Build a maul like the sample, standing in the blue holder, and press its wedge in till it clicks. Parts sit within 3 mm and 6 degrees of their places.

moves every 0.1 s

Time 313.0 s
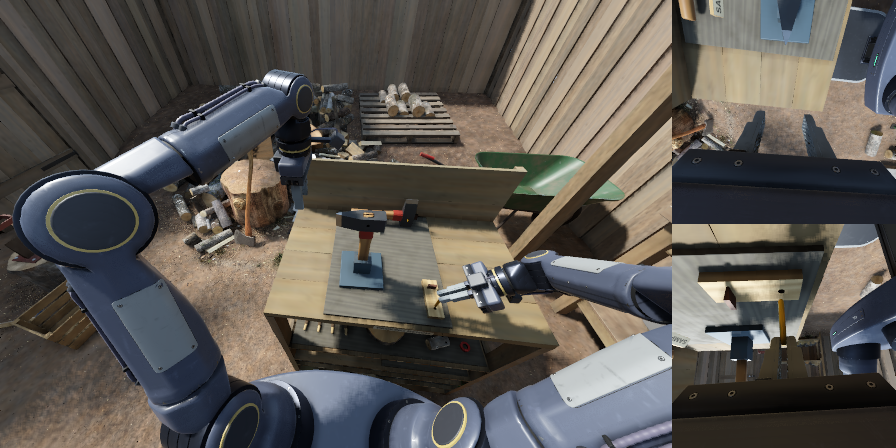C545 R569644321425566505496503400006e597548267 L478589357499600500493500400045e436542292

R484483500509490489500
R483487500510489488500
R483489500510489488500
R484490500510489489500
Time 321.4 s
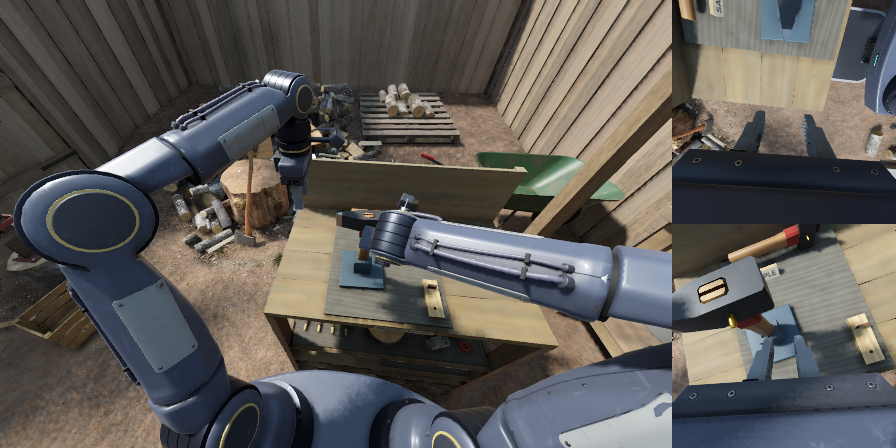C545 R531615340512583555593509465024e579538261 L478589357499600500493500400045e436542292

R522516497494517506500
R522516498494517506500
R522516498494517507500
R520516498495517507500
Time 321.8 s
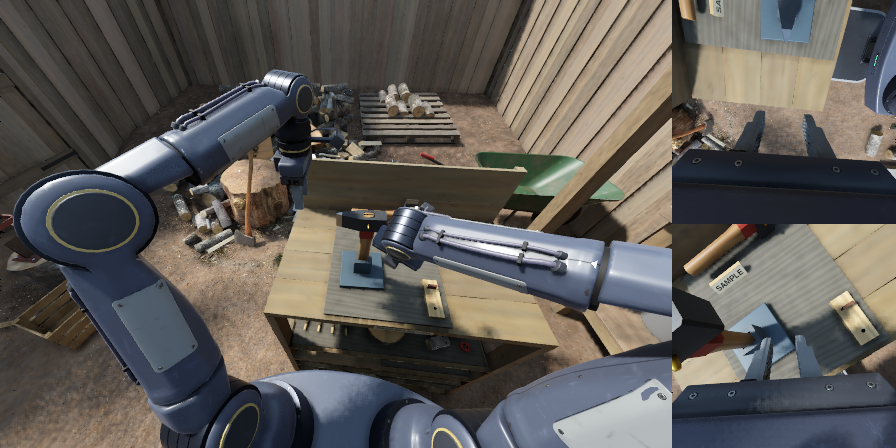C545 R539621339516588545582513445027e580538262 L478589357499600500493500400045e436542292

R521517497495517507500
R521516497495517506500
R521516497494517506500
R519516498494516506500
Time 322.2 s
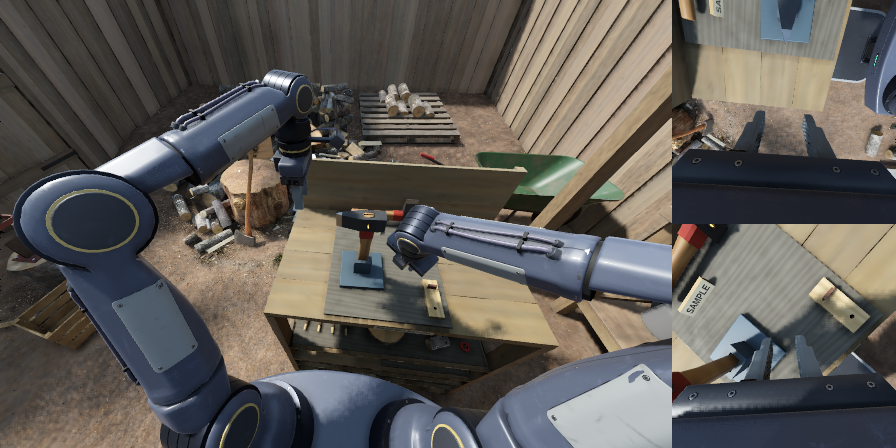C545 R549630339517593532562515423027e581539264 L478589357499600500493500400045e436542292

R520516498495516507500
R520515497495516507503
R520516497494517506500
R520516497494517506500
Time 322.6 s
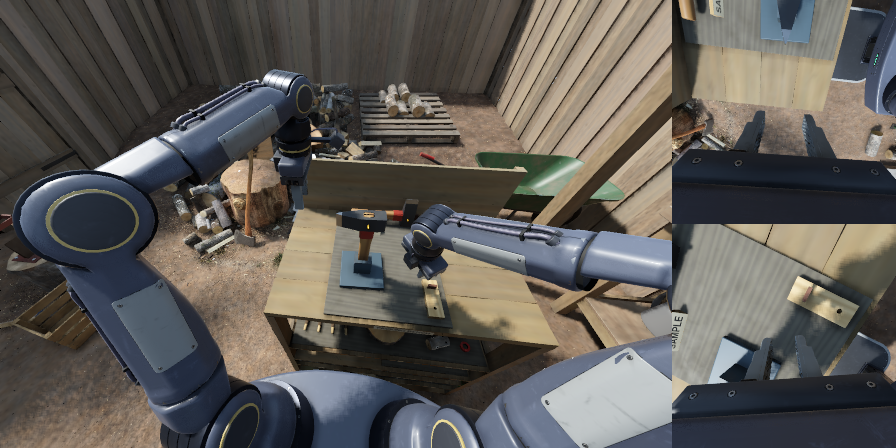C545 R557637338514597520539513409027e583541267 L478589357499600500493500400045e436542292

R519515498495517506500
R519516498495517507500
R519516498495516507500
R520517498495516506500
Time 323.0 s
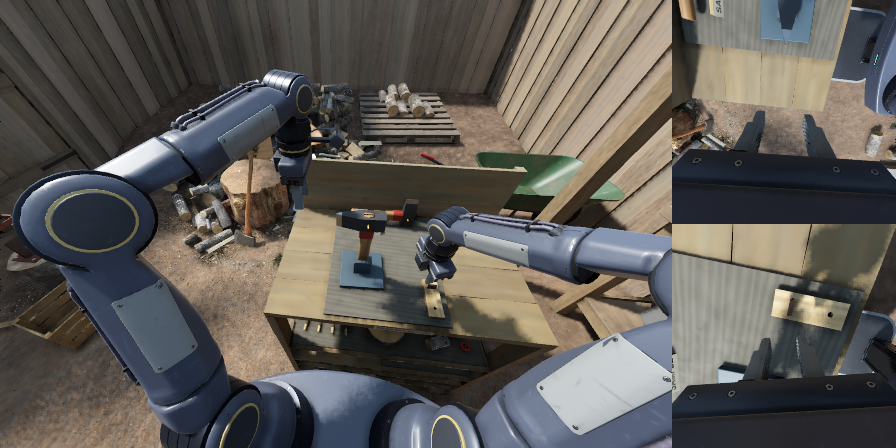C545 R566644338508599509515508401030e586543271 L478589357499600500493500400045e436542292

R520519497495517506500
R519521498495516506500
R515518498495513505500
R510513498497509504500
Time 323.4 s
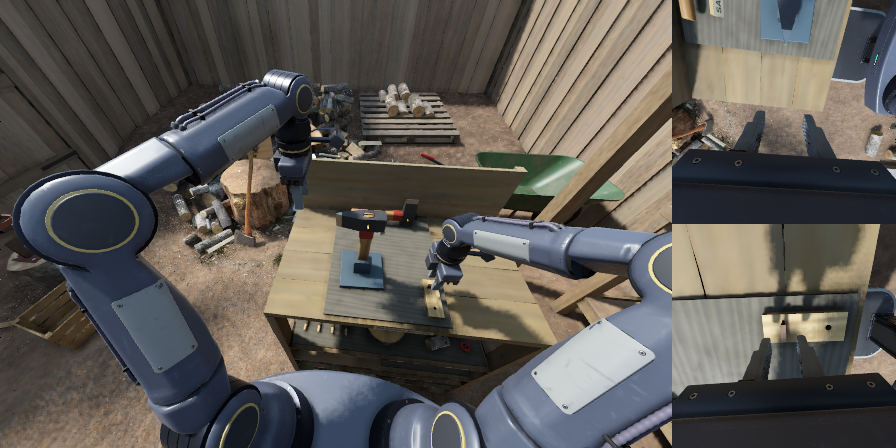C545 R573652337501600501493501400030e589546276 L478589357499600500493500400045e436542292

R505506499499505502500
hold
hold
hold
hold
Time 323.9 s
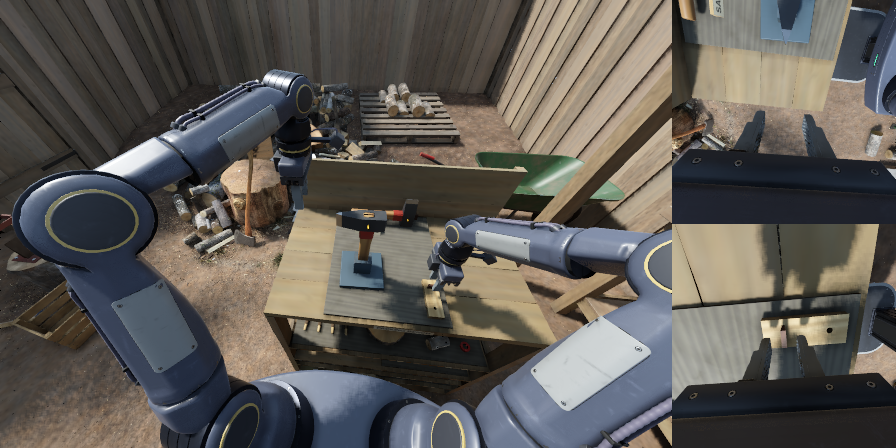C545 R574653337500600500490500400030e590547276 L478589357499600500493500400045e436542292

R500505499
R500510499500501500500
R500512499
R500512499500501500470
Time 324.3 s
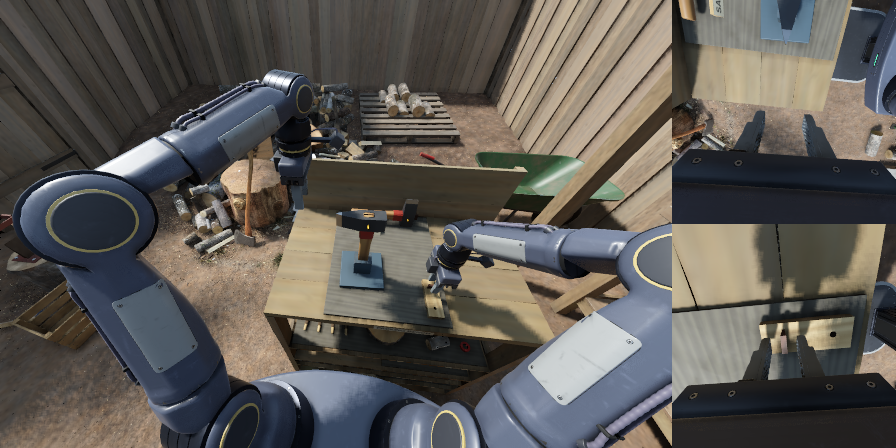C545 R574657337500600500489500401030e590548279 L478589357499600500493500400045e436542292

R499508499500501500500
hold
R500500499
hold
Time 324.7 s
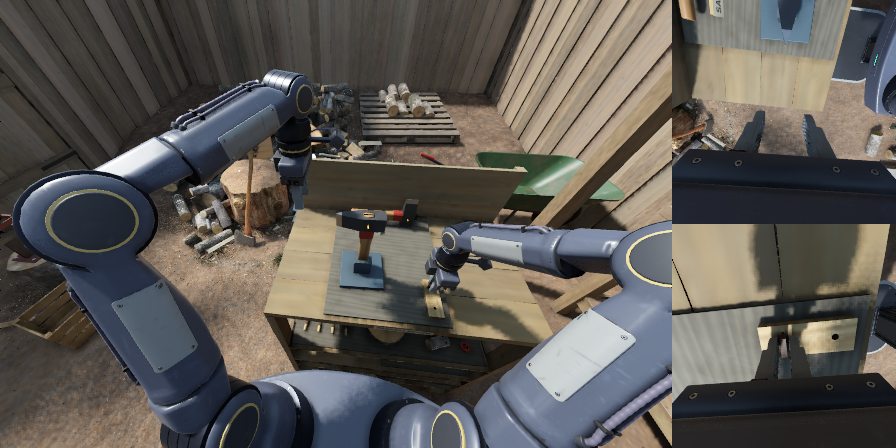C545 R574659337500600500488500401006e591549280 L478589357499600500493500400045e436542292

hold
hold
hold
hold
R499490499
